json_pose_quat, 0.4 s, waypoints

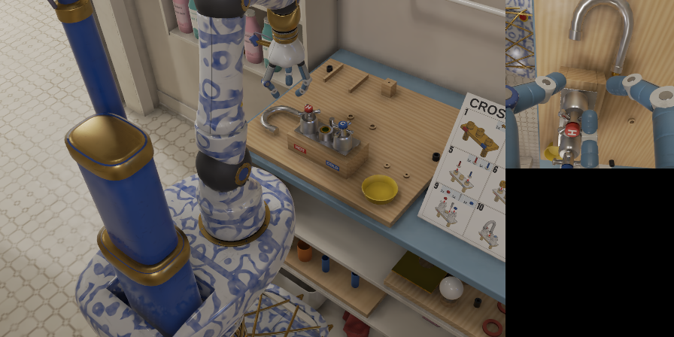R 407 112 912, 1 2 -100, 92 -39 0, 43, tips 0 -35 146, 23 14 146, -23 13 146. Base. Camera -485 -652 1799, 49 52 -70, 65 -76 -10
{"arm": {"position": [0.407, 0.112, 0.912], "rotation": [0.004, -0.832, -0.554, -0.011], "gripper": 0.043, "thumb": [0.000, -0.035, 0.146], "index": [0.023, 0.014, 0.146], "middle": [-0.023, 0.013, 0.146]}, "base": [0.000, 0.000, 0.000]}

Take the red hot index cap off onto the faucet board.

{"arm": {"position": [0.401, 0.081, 0.924], "rotation": [0.004, -0.930, -0.368, -0.007], "gripper": 0.042, "thumb": [0.000, -0.031, 0.146], "index": [0.026, 0.015, 0.146], "middle": [-0.026, 0.015, 0.146]}}
